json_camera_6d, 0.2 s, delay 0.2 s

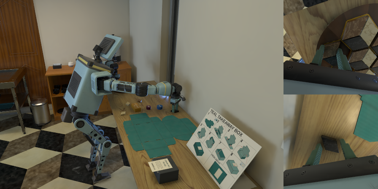R 292 134 1839, 0 92 40, -59 32 -74, 52. L -301 -113 2361, -1 92 40, 98 9 -19, 35. Base. Camera 880, 0 -92 -40
{"right": {"position": [0.292, 0.134, 1.839], "rotation": [0.809, 0.236, -0.538, -0.588, 0.324, -0.741], "gripper": 0.052}, "left": {"position": [-0.301, -0.113, 2.361], "rotation": [0.208, -0.392, 0.896, 0.978, 0.091, -0.187], "gripper": 0.035}, "base": [0.000, 0.000, 0.000]}

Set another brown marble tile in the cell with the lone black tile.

{"right": {"position": [0.292, 0.134, 1.839], "rotation": [0.809, 0.236, -0.539, -0.588, 0.324, -0.741], "gripper": 0.012}, "left": {"position": [-0.301, -0.112, 2.361], "rotation": [0.207, -0.394, 0.896, 0.978, 0.090, -0.187], "gripper": 0.050}, "base": [0.000, 0.000, 0.000]}
